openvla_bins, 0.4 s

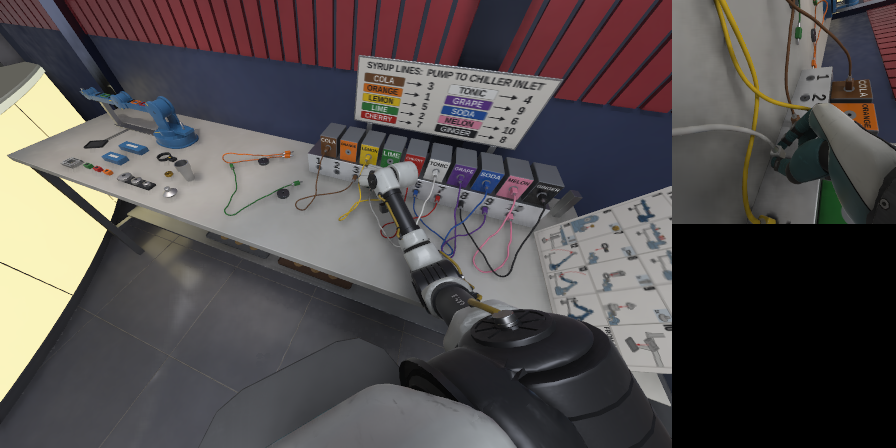R 136 -141 853, 25 8 96, -91 -32 27, 3, tips 15 34 125, 16 58 126, 6 46 62, -11 43 56, -22 42 51. Base. Head -25 48. Camera 600, 1 -64 -76

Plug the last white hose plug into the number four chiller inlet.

128 125 129 131 128 126 1 128 128 128 128 128 128 128 128 129 128 128 128 128 128 128 128 128 128 128 128
